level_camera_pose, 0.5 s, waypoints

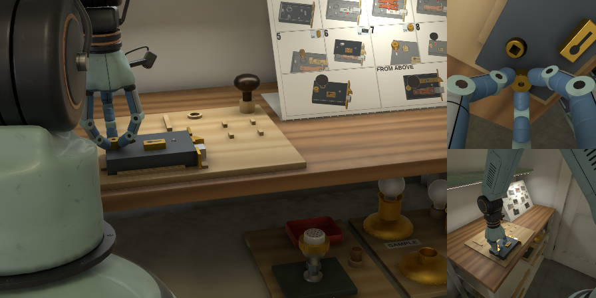R -194 367 959, 1 100 -1, 27 -1 -96, 15, tips 0 -16 146, 13 8 146, -13 8 146. Base. Camera 424, -1 38 93, 100 3 0
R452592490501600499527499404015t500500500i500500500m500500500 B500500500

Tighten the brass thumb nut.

R452591490501600500556499417020t500497500i503501500m497502500
